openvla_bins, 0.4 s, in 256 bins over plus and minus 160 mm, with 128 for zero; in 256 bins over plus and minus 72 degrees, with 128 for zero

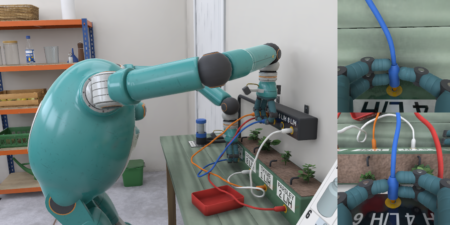R 328 39 1085, 0 98 19, -15 -19 97, 7, tips 0 -14 128, 12 10 130, -12 11 129. L 258 205 1325, 4 98 18, -4 -18 98, 7, tips 0 13 128, 12 -11 129, -12 -11 129. Base. Camera 497, -3 -98 -20

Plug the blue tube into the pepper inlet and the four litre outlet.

129 128 128 128 128 128 0 128 129 127 128 127 128 128 127 128 131 128 128 128 128 128 0 128 128 128 128 128 128 128 128 128 128 128 128
